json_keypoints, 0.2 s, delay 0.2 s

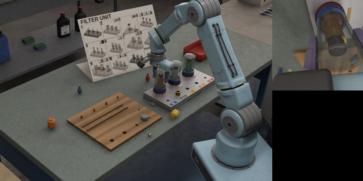R 216 -469 950, 0 0 -100, -54 84 0, 52. Base. Camera 802 1040 1918, -26 -80 -55, -96 29 4
{"arm": {"points": [215.0, -469.5, 1070.0, 234.9, -499.5, 950.1, 196.1, -439.0, 950.0]}, "base": [0.0, 0.0, 0.000]}

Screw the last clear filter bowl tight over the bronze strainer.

{"arm": {"points": [192.9, -470.8, 1070.9, 182.4, -501.7, 951.2, 202.8, -441.5, 950.7]}, "base": [-0.1, -0.1, 0.000]}
